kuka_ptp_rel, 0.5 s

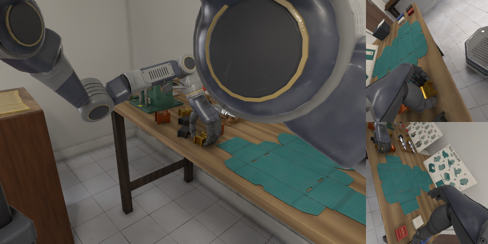R joints 94 65 -55 114 85 -94 -10, 370 -378 243, 0 0 -100, 94 34 0, 96, tips 15 -12 123, 21 106 124, 4 106 125, -13 107 122, -28 104 102. L joints 16 51 -46 59 62 -90 -76, 533 84 20, 3 13 -99, 18 97 14, 41, tips 15 -20 125, 21 -75 125, 4 -76 125, -12 -76 122, -27 -78 109. Torso joints 547. Base. Camera -128 -256 411, 78 48 -41, 53 -85 0

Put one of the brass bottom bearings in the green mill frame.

L: GRIP(17.1)
L: SET_thumb({thumb_x 0.2, thumb_y -4.5, thumb_z -0.4})
L: SET_index({index_x 0.0, index_y 2.5, index_z 0.1})
L: SET_middle({middle_x 0.1, middle_y 9.3, middle_z 0.8})
L: SET_ring({ring_x 0.0, ring_y 8.1, ring_z 0.0})
L: SET_little({little_x -0.1, little_y 8.3, little_z 0.0})
